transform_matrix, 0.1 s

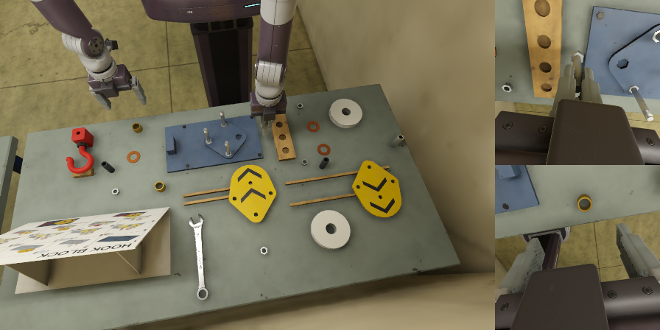R 267 -333 148, 0 0 -100, 0 -100 0, 94. L 384 74 107, 1 1 -100, -8 -100 -1, 11. Base. Camera 818 -53 816, -39 6 -92, 17 99 0
right matrix: 1.000 0.000 -0.002 0.267 0.000 -1.000 0.000 -0.333 -0.002 0.000 -1.000 0.148; gripper: 0.094
left matrix: 0.997 -0.081 0.008 0.384 -0.081 -0.997 0.008 0.074 0.007 -0.008 -1.000 0.107; gripper: 0.011
base: 0.000 0.000 0.000

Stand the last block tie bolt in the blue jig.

right matrix: 1.000 0.000 -0.002 0.267 0.000 -1.000 0.000 -0.334 -0.002 0.000 -1.000 0.147
left matrix: 0.997 -0.081 0.007 0.376 -0.081 -0.997 -0.001 0.025 0.007 0.000 -1.000 0.104; gripper: 0.000
